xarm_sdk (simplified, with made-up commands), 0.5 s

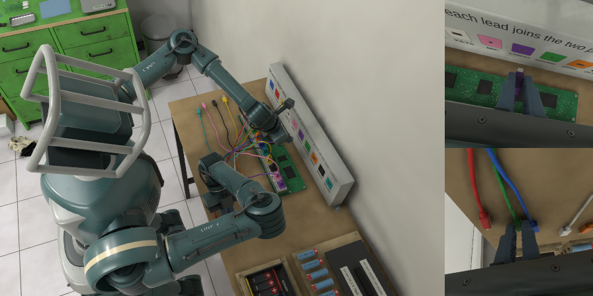R 334 -78 19, 10 -57 -81, 99 16 1, 10. L 603 113 100, 57 1 -82, 2 -100 0, 12. Base. Camera 155 -513 1112, 19 53 -82, 94 -33 0
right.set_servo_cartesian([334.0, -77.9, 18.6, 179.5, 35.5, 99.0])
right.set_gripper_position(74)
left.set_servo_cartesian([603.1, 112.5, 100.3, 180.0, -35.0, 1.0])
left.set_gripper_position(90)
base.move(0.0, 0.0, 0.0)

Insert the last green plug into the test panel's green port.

right.set_servo_cartesian([333.1, -78.4, 16.8, 179.8, 35.3, 99.1])
right.set_gripper_position(0)
left.set_servo_cartesian([616.0, 114.6, 95.7, 180.2, -36.7, -0.1])
left.set_gripper_position(0)
base.move(-0.1, 0.2, 0.0)
